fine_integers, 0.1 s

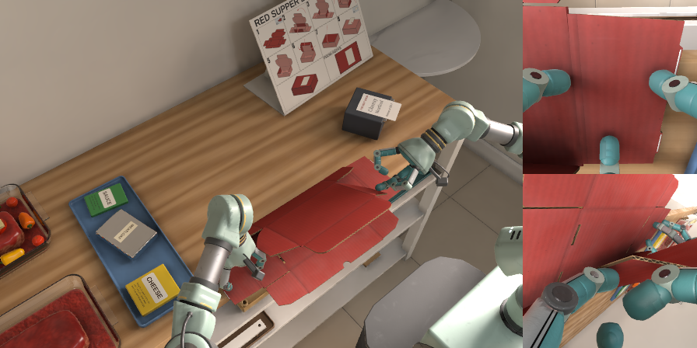R 431 -164 91, 14 81 -57, 10 56 82, 10, tips 0 0 146, 17 10 109, -16 10 109. L 501 233 17, 1 -1 -100, -49 87 -1, 70, tips 0 43 147, 37 -21 146, -37 -22 146. Base. Camera 29 513 1058, 50 -38 -78, -62 -79 -1
43140,-16364,9136,2308,27027,14230,960,0,-20,14645,1654,962,10851,-1647,961,10860,50056,23288,1733,-7985,30343,-113,6984,0,4264,14654,3708,-2132,14634,-3741,-2192,14643,0,0,0

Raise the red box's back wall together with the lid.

43316,-16333,9166,2314,27049,14219,1121,0,-300,14803,1631,933,10910,-1648,990,10892,50029,23276,502,-8085,30365,100,7230,0,4220,14681,3797,-2701,14791,-3824,-1874,14713,-1,-4,2
